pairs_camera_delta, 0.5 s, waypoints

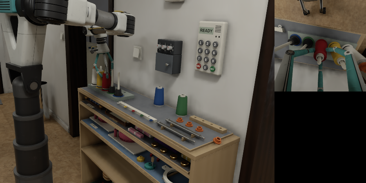R -192 -99 1582, 10 94 32, -28 -28 92, 43, tips 0 -27 199, 25 15 199, -23 14 199. Base. Camera 477, 3 -96 -28

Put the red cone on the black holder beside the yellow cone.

position x=+1 y=-17 z=-6 grip=+11 thumb thumb_x=+0 thumb_y=-8 thumb_z=+0 index index_x=+6 index_y=+4 index_z=+0 middle middle_x=-7 middle_y=+4 middle_z=+0
